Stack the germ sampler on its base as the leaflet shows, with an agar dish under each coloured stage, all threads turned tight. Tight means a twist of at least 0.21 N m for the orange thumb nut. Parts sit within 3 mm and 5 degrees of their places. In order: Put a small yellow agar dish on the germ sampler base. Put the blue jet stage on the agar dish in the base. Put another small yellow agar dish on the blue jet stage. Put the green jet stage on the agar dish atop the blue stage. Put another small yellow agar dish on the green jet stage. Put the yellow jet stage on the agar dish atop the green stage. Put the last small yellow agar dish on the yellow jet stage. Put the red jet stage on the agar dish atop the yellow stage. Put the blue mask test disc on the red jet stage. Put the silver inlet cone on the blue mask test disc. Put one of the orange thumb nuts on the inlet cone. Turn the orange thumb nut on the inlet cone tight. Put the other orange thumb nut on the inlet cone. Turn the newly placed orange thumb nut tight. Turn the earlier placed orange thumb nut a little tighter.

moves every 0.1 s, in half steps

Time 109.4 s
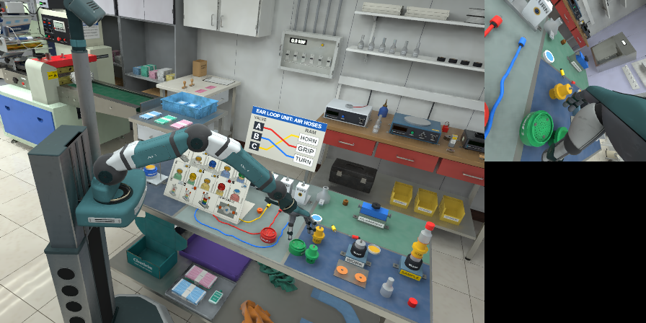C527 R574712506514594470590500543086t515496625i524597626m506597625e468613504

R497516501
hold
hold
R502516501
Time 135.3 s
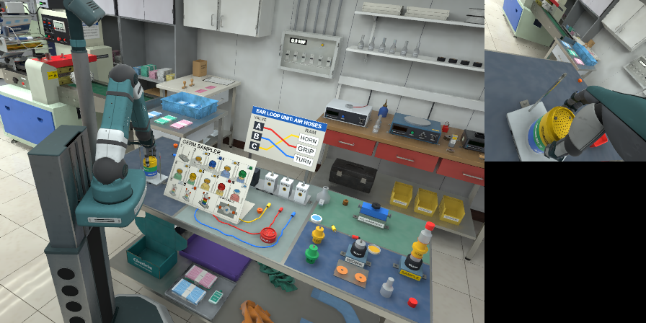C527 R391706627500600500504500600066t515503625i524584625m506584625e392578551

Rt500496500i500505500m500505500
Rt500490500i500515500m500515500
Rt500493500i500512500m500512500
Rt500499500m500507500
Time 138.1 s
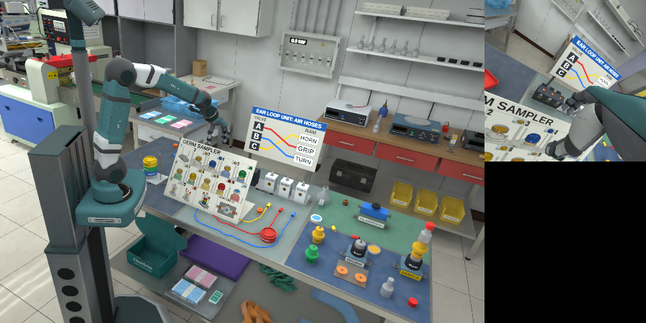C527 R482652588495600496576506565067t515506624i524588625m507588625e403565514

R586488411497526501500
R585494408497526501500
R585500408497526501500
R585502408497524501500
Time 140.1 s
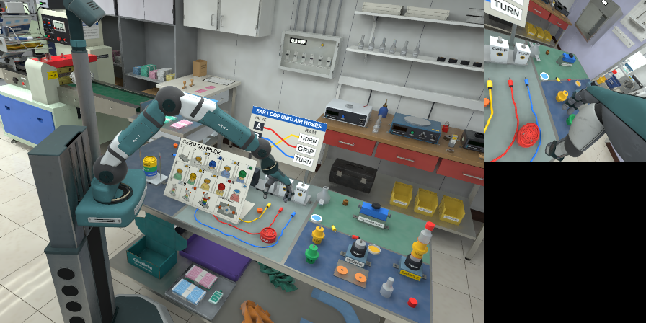C527 R545679520488599499599512509067t515506624i524588626m507588625e445583507

R498514499
hold
hold
R488484514500498500500
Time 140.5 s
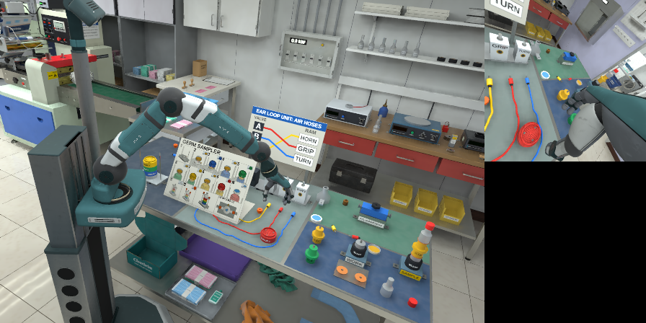C527 R545681520488599499599512509067t515506624i524588626m507588625e445584507

R471466530501494498500
R451460552499488497500
R436466568499486497500
R429470578501484498500
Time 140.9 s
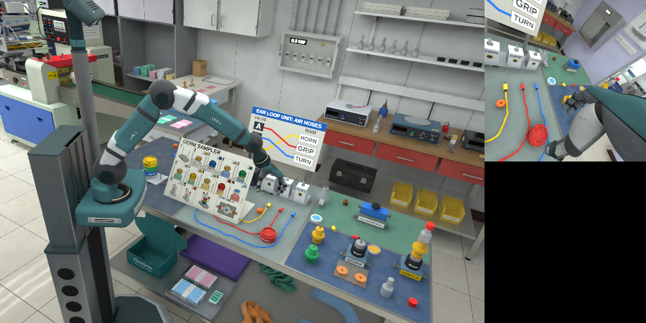C527 R536674529490599498598510516067t515506624i524588626m507588625e437577510

R427470582501482498500
R427468582501480498500
R427468582501480498500
R426468584500480500500
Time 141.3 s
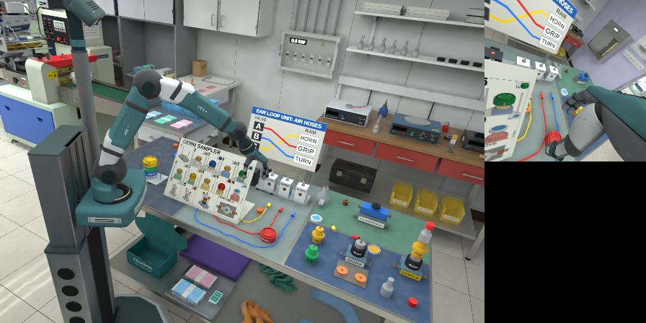C527 R521667545493600497595508529067t515506624i524588626m507588625e424571512

R426470584502480501500
R424472583503480499500
R421472581501478498500
R415476575501478498500
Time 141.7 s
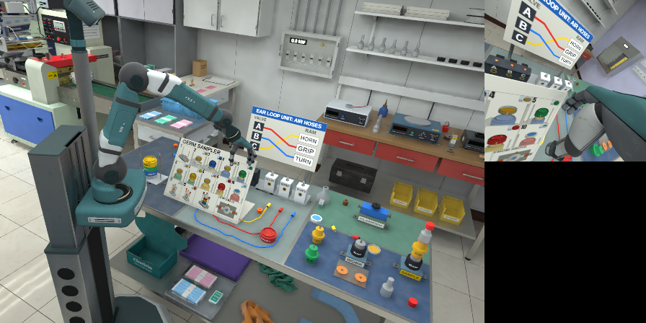C527 R506661561494600497590506543067t515506624i524588626m507588625e413567513

R408480570503478499500
R403486563503478499500
R398492556502478501500
R393496551502476501500
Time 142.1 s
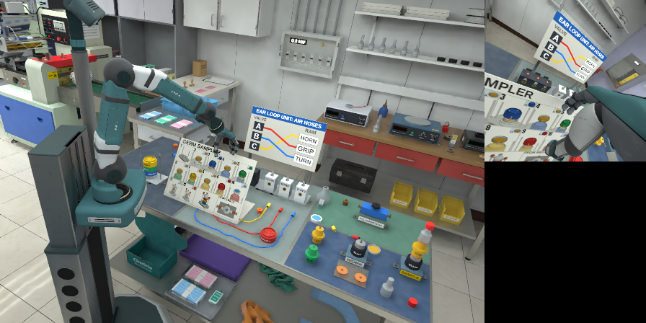C527 R487658573496600497582505557067t515506624i524588626m507588625e402565510

R393498547503476499500
R392500544503476499500
R391500543502474501500
R390500545502472501500
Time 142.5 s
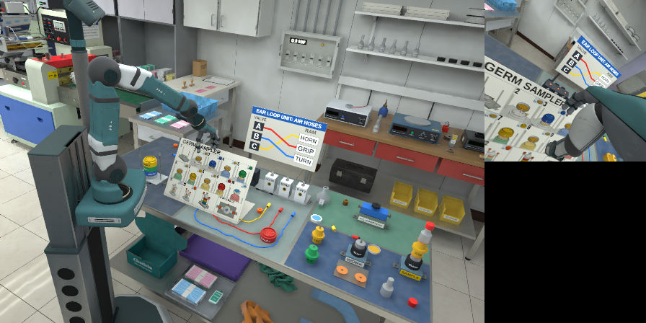C527 R466658581498600498571503570067t515506624i524588626m507588625e393563505

R390500545502472501500
R388500544502470501500
R388500544502470501500
R388500544502470501500
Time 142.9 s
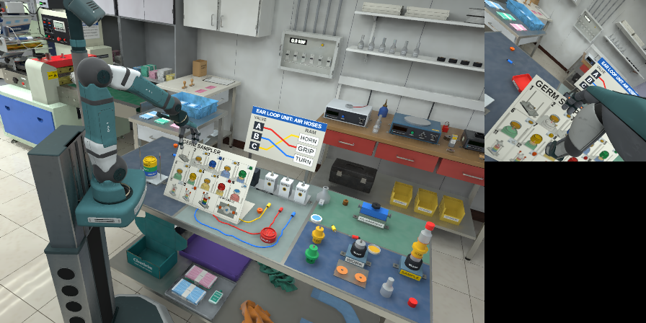C527 R444658589500600498555502583067t515506624i524588626m507588625e388564499

R388500544502468501500
R389504542502468501500
R398514538504472502500
R428532526504482502500
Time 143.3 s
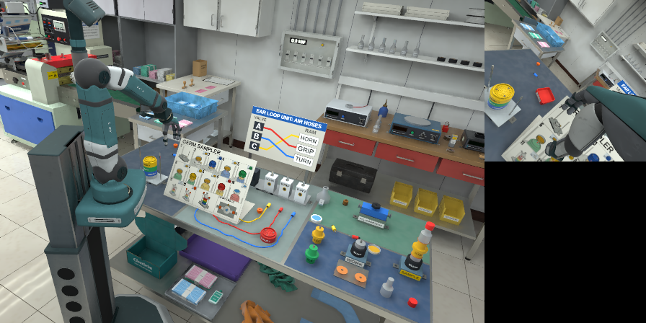C527 R424659596501600499536500593067t515506624i524588626m507588625e388564497

R464544513502492501500
R486534506
hold
hold
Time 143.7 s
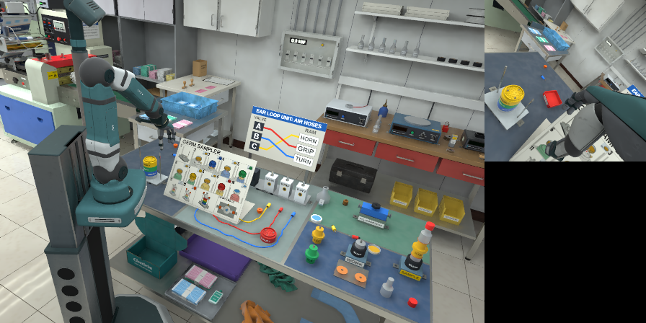C527 R420666598500600500532500595067t515506624i524588626m507588625e390563500

hold
R500500500
hold
B500500497
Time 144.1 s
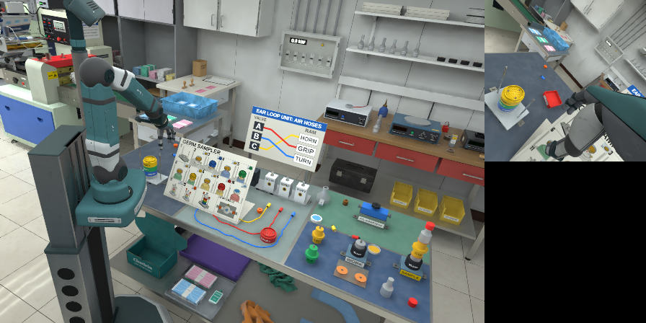C527 R419666598500600500533500595067t515506624i524588626m507588625e390563500

B500500488
B500500473
R503500499 B500500458
B500500445
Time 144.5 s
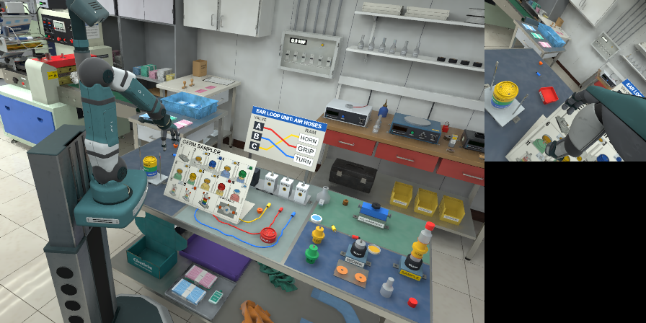C527 R426666595500600500539500592067t515506624i524588626m507588625e390563499

B500500435
B500500428
R501500498 B500500424
B500500423
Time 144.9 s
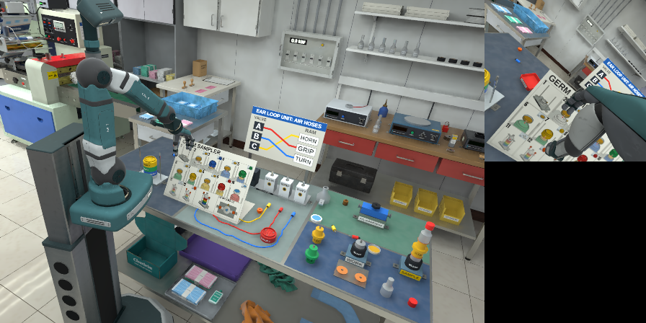C527 R444666583500600500557500583067t515506624i524588626m507588625e389563496

B500500425
B500500430
B500500438
B500500447
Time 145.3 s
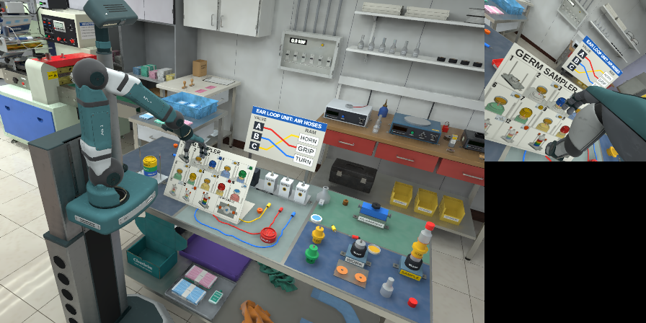C527 R459666567500600500572500569067t515506624i524588626m507588625e387563494

B500500460
B500500475
R499500502 B500500489
B503500498
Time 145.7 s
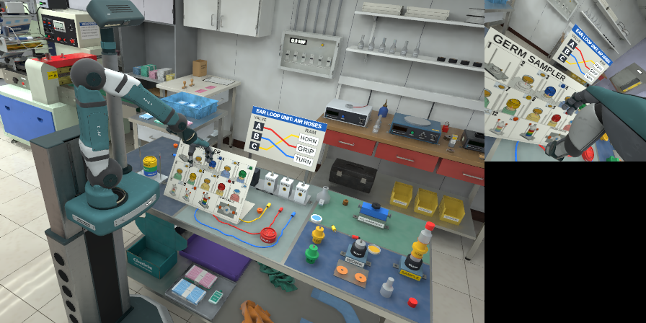C527 R464666560500600500578500563067t515506624i524588626m507588625e387563493

B507500501
B512500501
B517500500
B523500500
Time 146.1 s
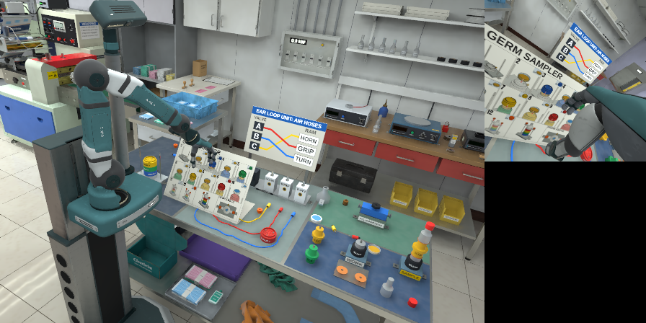C527 R467666558500600500578500563067t515506624i524588626m507588625e391563491

B528500500
B533500500
B538500500
B542500500
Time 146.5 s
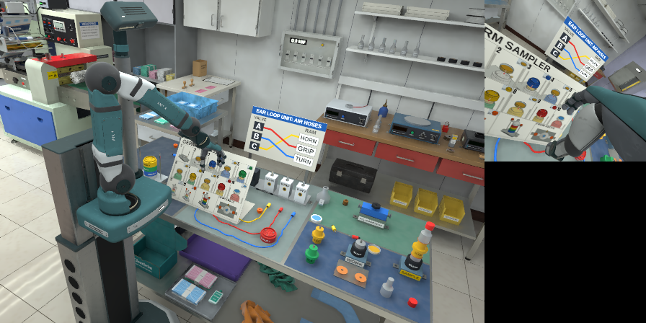C527 R479666552500600500577500563067t515506624i524588626m507588625e402563484

B546500499
B551500499
B555500499
B558500500
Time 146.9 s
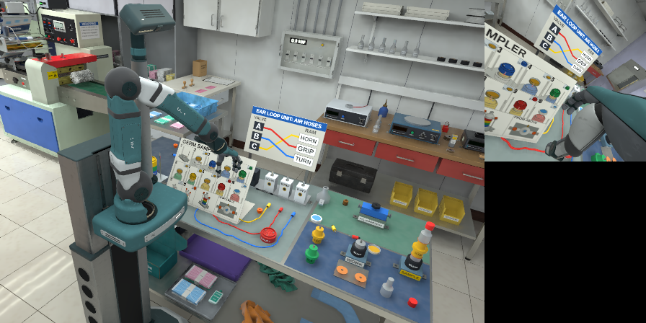C527 R497666542500600500578500563067t515506624i524588626m507588625e421563475

B562500500
B565500500
B568500500
B570500499
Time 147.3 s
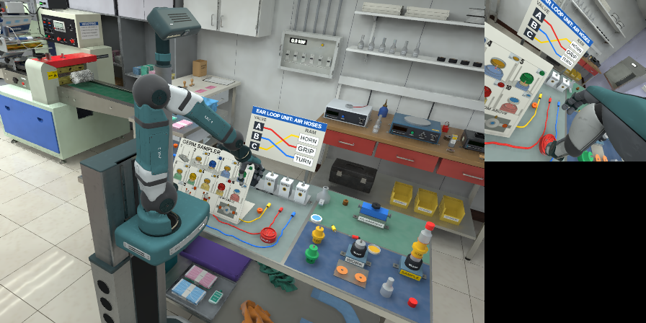C527 R521666529500600500578500563067t515506624i524588626m507588625e444563462

B573500499
B574500499
B576500500
B577500500
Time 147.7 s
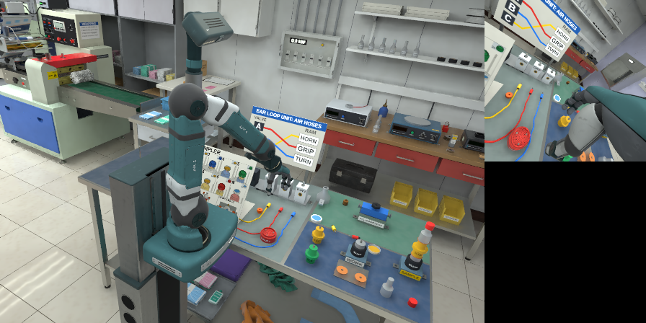C527 R548666514500600500578500563067t515506624i524588626m507588625e471563447

B578500500
B578500499
B578500499
B579500499
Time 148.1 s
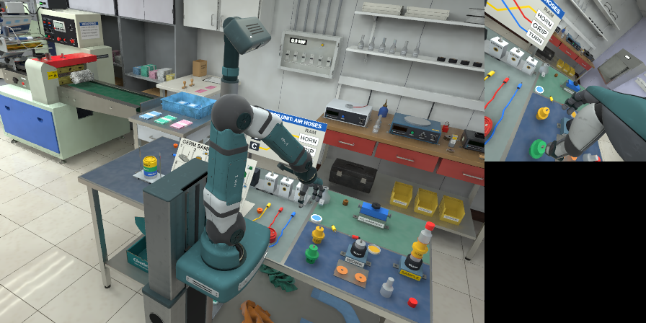C527 R576666498500600500578500563067t515506624i524588626m507588625e499563431

B578500500
B577500500
B575500500
B574500499
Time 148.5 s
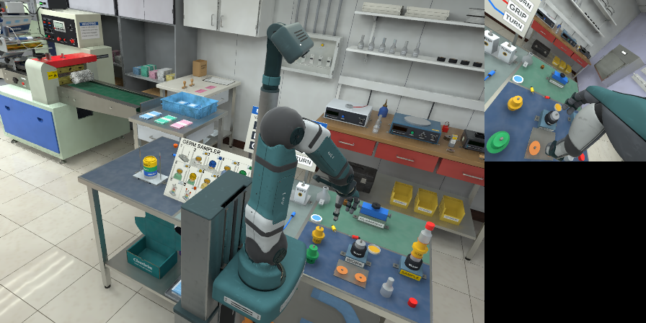C527 R604666483500600500578500563067t515506624i524588626m507588625e527563416

B572500499
B570500499
B567500500
B564500500
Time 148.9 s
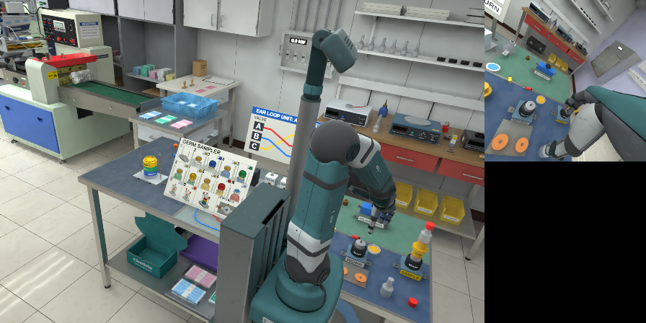C527 R630666468500600500578500563067t515506624i524588626m507588625e553563402

B560500500
B557500500
B554500500
B550500499
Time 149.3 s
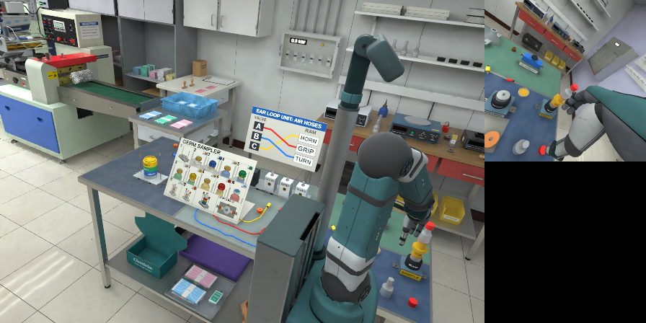C527 R651666457500600500578500563067t515506624i524588626m507588625e574563390

B545500499
B540500500
B536500500
B532500500
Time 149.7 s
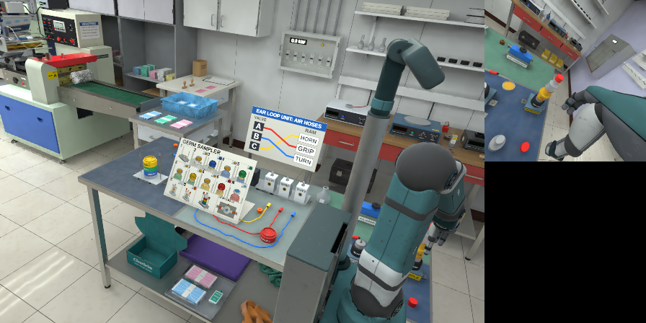C527 R666666448500600500578500563067t515506624i524588626m507588625e589563382

B527500500
B521500500
B516500500
B511500500
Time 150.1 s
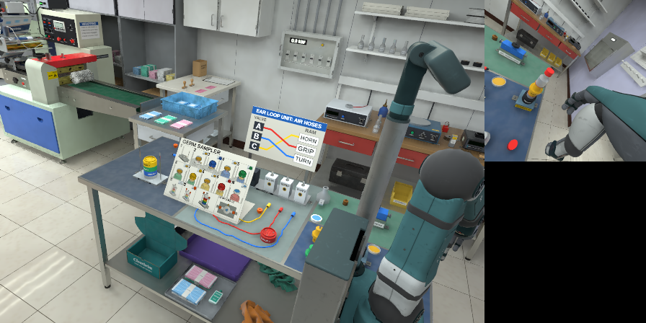C527 R675666444500600500578500562067t515506624i524588626m507588625e597563377

hold
hold
hold
hold
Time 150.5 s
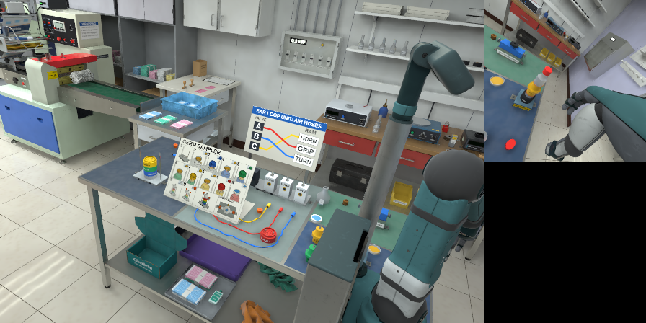C527 R676666443500600500578500562067t515506624i524588626m507588625e598563376

hold
R488488514500494500500
R470478532500488500500
R449482552500480500500
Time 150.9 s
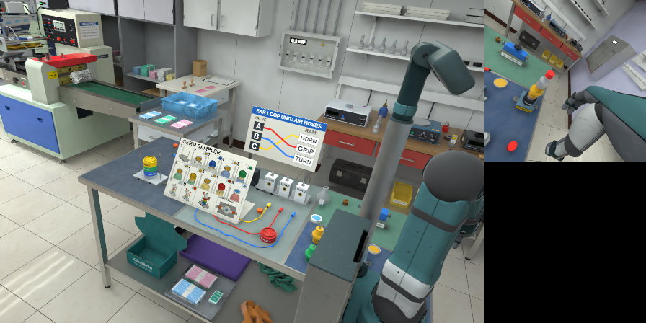C527 R673663446500600500575500566067t515506624i524588626m507588625e597563375

R433496569500474500500
R428512580500470500500
R432526585500472500500
R449548586501476503500
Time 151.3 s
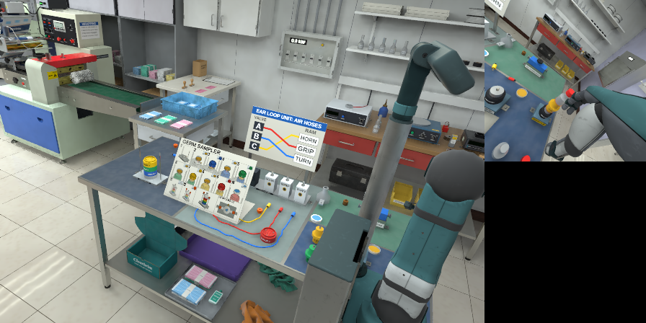C527 R660665460501600500561500579067t515506624i524588626m507588625e600563378

R470564586502482501500
R487578583502486501500
R493582580502490501500
R497582577502492501500
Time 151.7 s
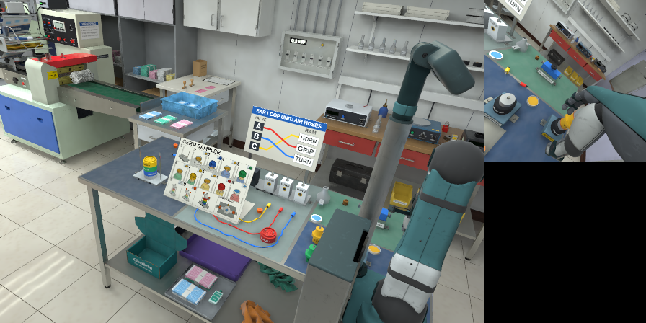C527 R657680477500600499552501585067t515506624i524588626m507588625e612566396

R500582576502492501500
R501584577503492499500
R502584575503492499500
R500582574503492499500
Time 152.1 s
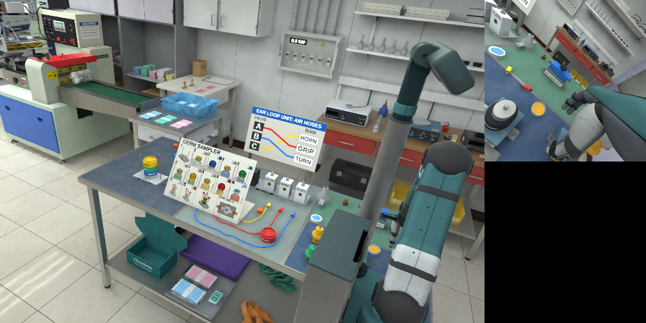C527 R658697492500600500547500588067t515506624i524588626m507588625e621576416

R500582574500494500500
R502582575502494501500
R503580573503494499500
R501568559
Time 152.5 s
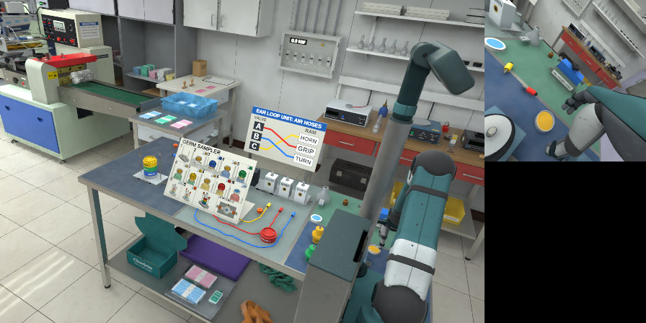C527 R658713508500600499543501590067t515506624i524588626m507588625e627589433

R501550543503496499500
R500526522
R500510509
R500500500500500500500
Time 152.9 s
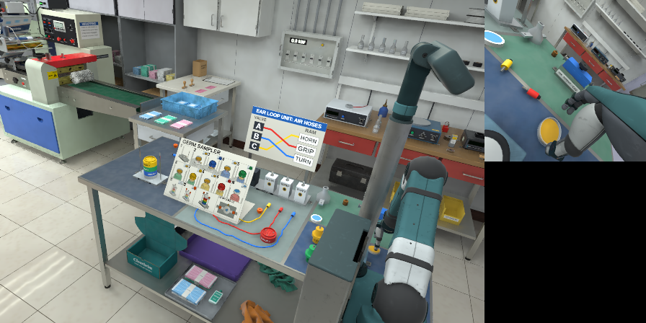C527 R658720514500600500542500591067t515506624i524588626m507588625e628596439

hold
hold
R500518500
R498534499t500506500i500496500m500495500
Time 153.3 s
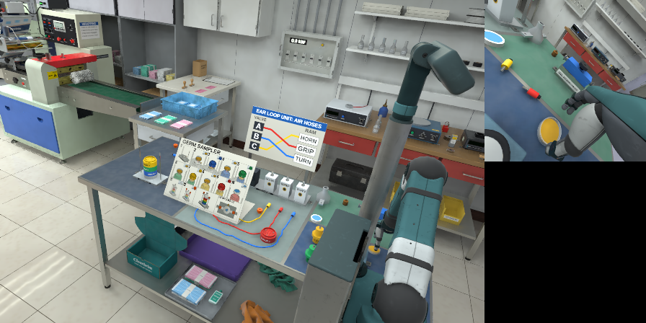C527 R658721513500600500542500591067t515506624i524588626m507588625e628597439

R498540499
R499534502t500506500i500496500m500495500
R500520500t500505500i500495500m500495500
Rt500504500m500495500
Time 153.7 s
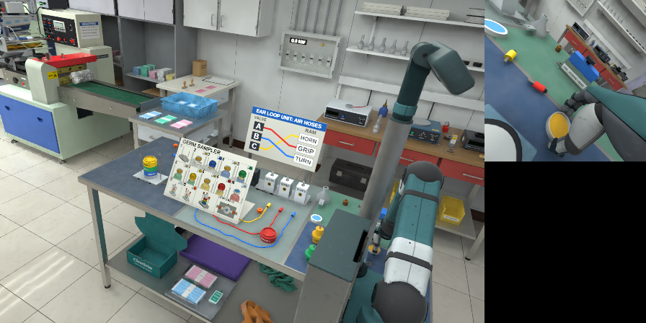C527 R658728514500600500542500591055t515513624i523583626m506582625e630601442

Rt500504500i500495500m500495500
R498500499t500504500i500495500m500495500
Rt500499500i500495500m500498500
Ri500499500
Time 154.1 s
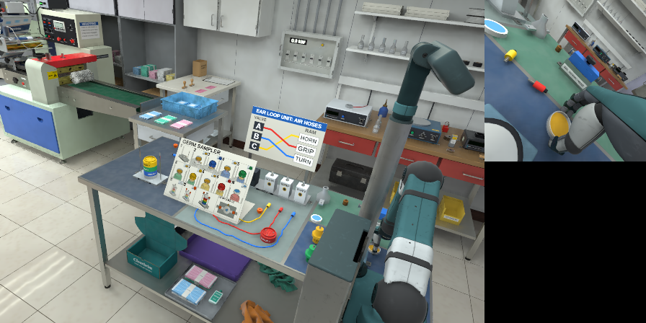C527 R658728514500600500542500591048t515514624i524577626m506577626e630601442

Rt500506500i500499500m500498500
Rt501512499i500497499m500495499
Rt501515498i500495499m500494498
Rt501513498m500493498
Rt501513498i499493499m500492498
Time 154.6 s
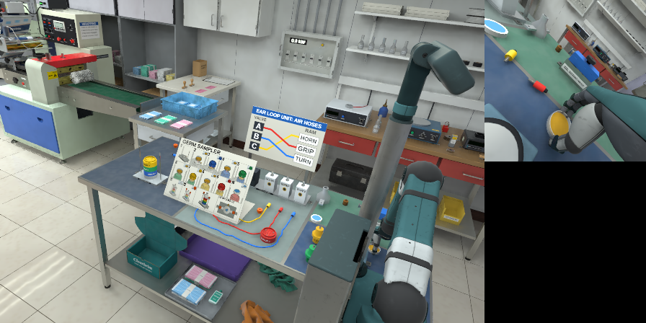C527 R658728513500600500542500591046t515516624i524577625m507577625e630601442

hold
R500494500
R500470500
R501440498
R500410496
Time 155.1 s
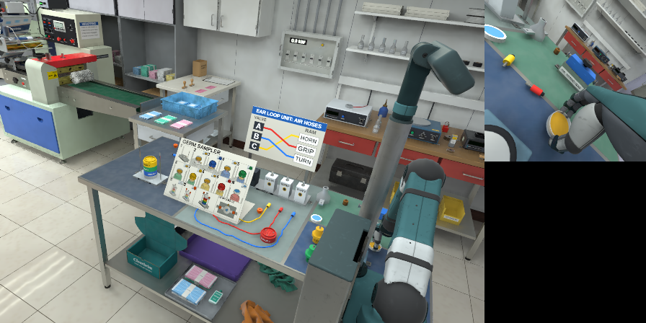C527 R658722514500600500542500591046t515516624i524577625m507577625e628597440

R496396491
R489394477
R481402457
R474412437500502500500
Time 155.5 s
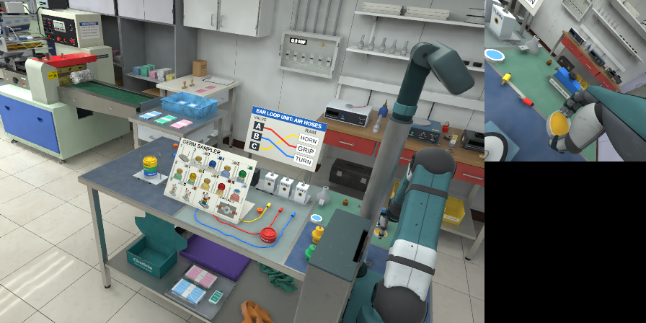C527 R656701509500600500542500591046t515516624i524577625m507577625e623583427

R467424423
R464430417
R465436419
R470446431
